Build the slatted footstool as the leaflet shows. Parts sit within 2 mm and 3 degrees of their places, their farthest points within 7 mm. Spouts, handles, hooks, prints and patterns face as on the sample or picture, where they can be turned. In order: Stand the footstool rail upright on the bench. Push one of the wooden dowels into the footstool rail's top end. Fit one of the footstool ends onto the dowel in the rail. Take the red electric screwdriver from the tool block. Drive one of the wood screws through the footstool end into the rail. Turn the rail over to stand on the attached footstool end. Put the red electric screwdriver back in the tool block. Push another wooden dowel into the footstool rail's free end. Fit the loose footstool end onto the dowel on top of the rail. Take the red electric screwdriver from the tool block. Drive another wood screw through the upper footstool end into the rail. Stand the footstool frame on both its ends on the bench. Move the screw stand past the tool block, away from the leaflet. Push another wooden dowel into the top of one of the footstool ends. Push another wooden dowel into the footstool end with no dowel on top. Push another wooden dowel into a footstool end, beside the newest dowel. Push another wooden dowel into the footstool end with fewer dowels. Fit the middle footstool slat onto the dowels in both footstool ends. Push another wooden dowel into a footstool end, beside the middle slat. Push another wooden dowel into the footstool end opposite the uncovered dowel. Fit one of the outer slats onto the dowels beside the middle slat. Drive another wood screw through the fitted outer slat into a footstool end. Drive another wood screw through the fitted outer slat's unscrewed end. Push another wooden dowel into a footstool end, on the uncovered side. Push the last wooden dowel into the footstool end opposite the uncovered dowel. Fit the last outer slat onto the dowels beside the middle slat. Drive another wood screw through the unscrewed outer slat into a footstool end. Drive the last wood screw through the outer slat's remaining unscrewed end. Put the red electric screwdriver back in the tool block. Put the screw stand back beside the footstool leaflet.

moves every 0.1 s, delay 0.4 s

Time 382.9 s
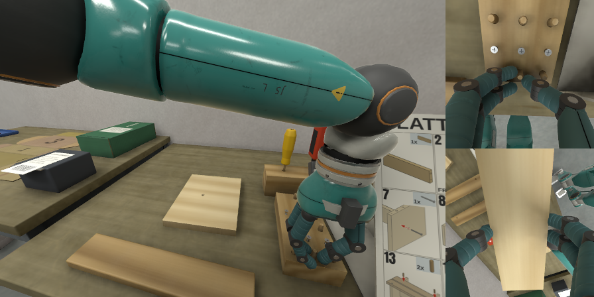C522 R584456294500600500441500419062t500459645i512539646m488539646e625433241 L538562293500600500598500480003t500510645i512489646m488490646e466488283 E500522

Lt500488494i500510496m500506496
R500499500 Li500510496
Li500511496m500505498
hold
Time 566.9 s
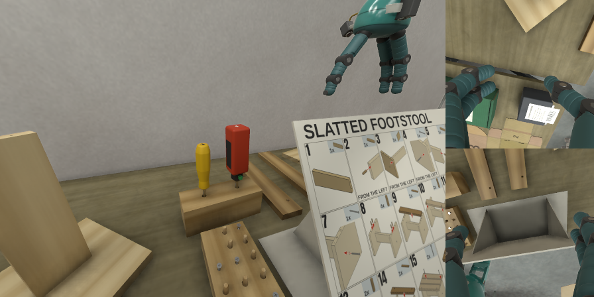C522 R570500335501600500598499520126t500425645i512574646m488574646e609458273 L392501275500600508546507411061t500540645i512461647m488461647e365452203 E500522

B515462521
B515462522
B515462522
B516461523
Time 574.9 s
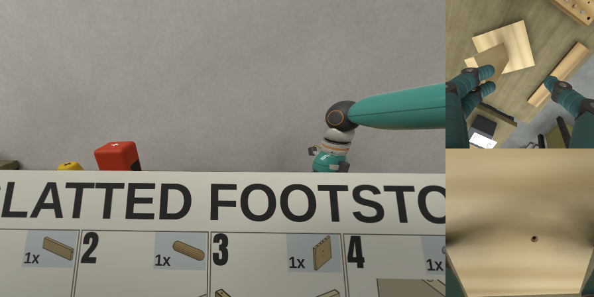C522 R570575342499600501598501519126t500406633i512594634m488594634e597494275 L392501275500600508546507411061t500540645i512461647m488461647e363452203 E500522

Ri500486508m500486508
R500502498t500517509i500486507m500487507
R500502492
R500503484499499500500
R501503475
R502503469499500499500
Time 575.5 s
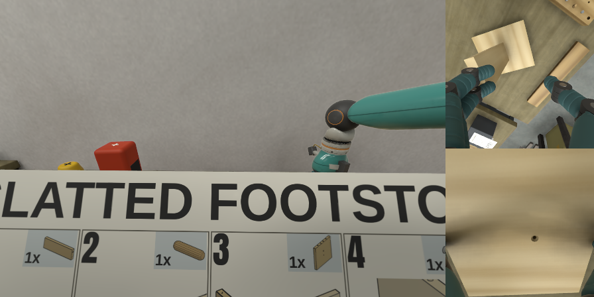C522 R570574342499600501598500519126t500407633i512592635m488592635e597494275 L392501275500600507546507411061t500540645i512461647m488461647e363452203 E500522

R502503467
R502503468
R502503472
R501503478499500499500
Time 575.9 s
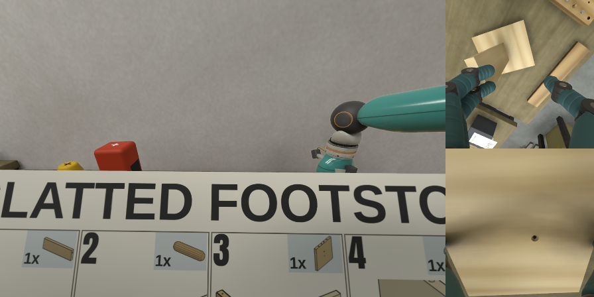C522 R570574335500600501598500520126t500407633i512592635m488592635e603494272 L392501275500600507546507411061t500540645i512461647m488461647e363452203 E500522

R501503487
hold
hold
hold
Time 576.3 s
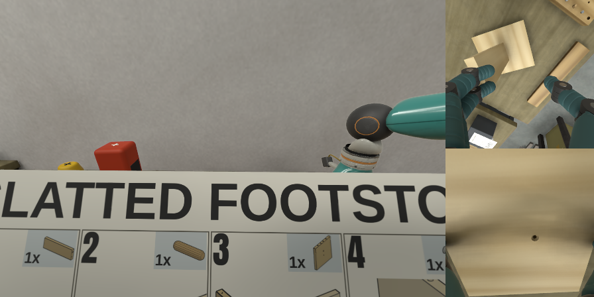C522 R571574323500600501598500520126t500407633i512592635m488592635e612493265 L392501275500600507546507411061t500540645i512461647m488461647e363452203 E500522

R500500500500500500500
hold
hold
hold
R500500500
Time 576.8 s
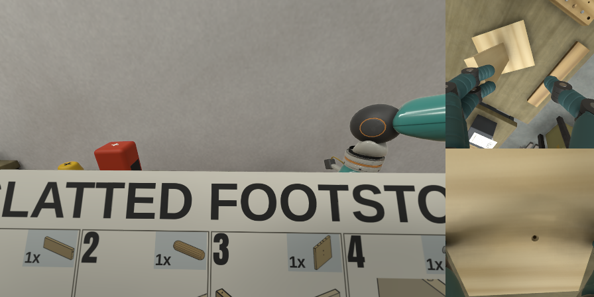C522 R571574321500600500598500520126t500407633i512592635m488592635e614493264 L392501275500600508546507411061t500540645i512461647m488461647e363452203 E500522

hold
Rt500515508i500485508m500486507
hold
Rt500510506i500490506m500491505
Rt500503502i500497501m500498501
Rt500499499i500501499m500502499
Rt500498498i500503498m500503498
Rt500497497i500505498m500504498
Rt500496496i500507496m500506497
Rt500494495i500509495m500507496
Ri500506496m500506496
Rt500496497i500503498
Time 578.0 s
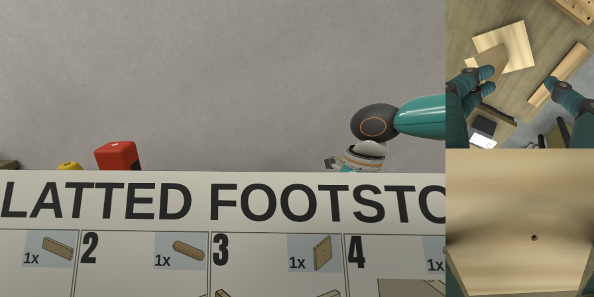C522 R571574321500600500598499520126t500406632i512592634m488593634e614493263 L392501275500600508546507411061t500540645i512461647m488461647e363452203 E500522

hold
hold
hold
hold
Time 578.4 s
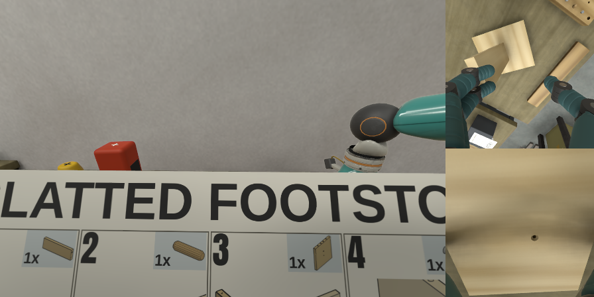C522 R571574321500600500598500520126t500399627i512602629m488601629e614493263 L392501275500600508546507411061t500540645i512461647m488461647e363452203 E500522

hold
R500499500
R500495499
R500488499
R500480500
R500475500
R500476500
R500483500
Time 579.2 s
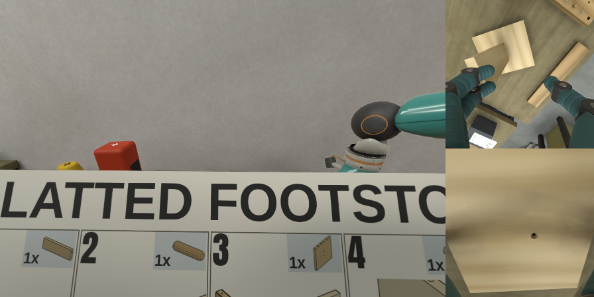C522 R571573321500600500598500520126t500398626i512602629m488602629e614492263 L392501275500600508546507411061t500540645i512461647m488461647e363452203 E500522

R500491500
hold
hold
hold
